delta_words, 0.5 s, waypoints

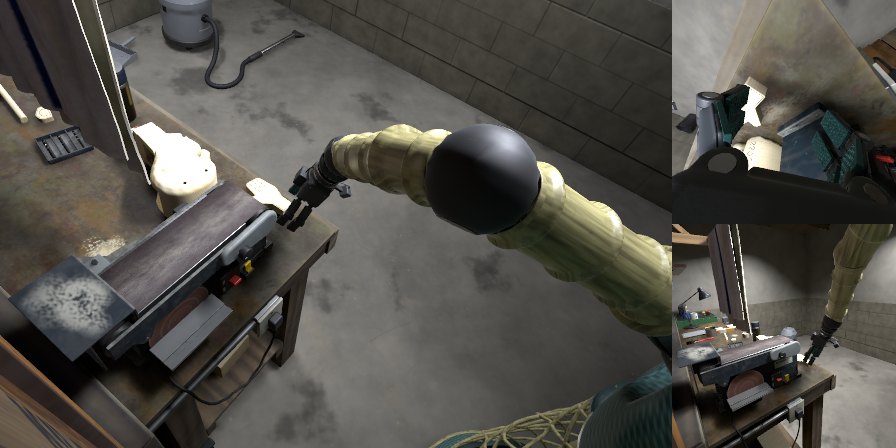R 16 854 695, -41 91 8, -23 -1 -97, 91. Camera 1839, 11 79 61, 99 -14 0

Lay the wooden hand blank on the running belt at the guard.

R left 53 down 11 away 62 tipnear 5 cw 11 tipright 16 open 14
